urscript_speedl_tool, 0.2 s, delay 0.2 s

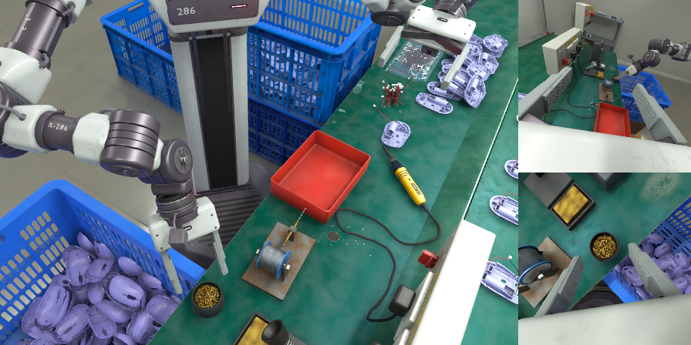R -100 680 323, 22 85 -47, -90 -1 -43, 75. L 277 428 599, -54 19 -82, -84 -2 55, 104. Camera 742, 1 77 64, 100 -1 0

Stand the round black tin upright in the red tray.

speedl(in_tool([-0.003, -0.002, 0.081, 0.00, 0.00, 0.00]), a=5) # right
rq_move(71) # right
speedl(in_tool([0.000, 0.000, 0.000, 0.00, 0.00, 0.00]), a=5) # left
rq_move(0) # left
